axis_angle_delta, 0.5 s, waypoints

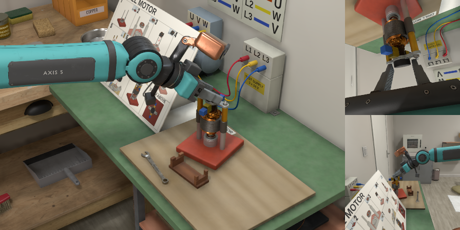R 692 -22 185, 81 -2 -59, 2 100 0, 42. Camera 175 -961 853, 33 76 -56, 92 -40 0

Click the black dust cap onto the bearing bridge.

position: -0.1 0.0 1.2; rotation: 0.15 0.93 -0.33 0.1
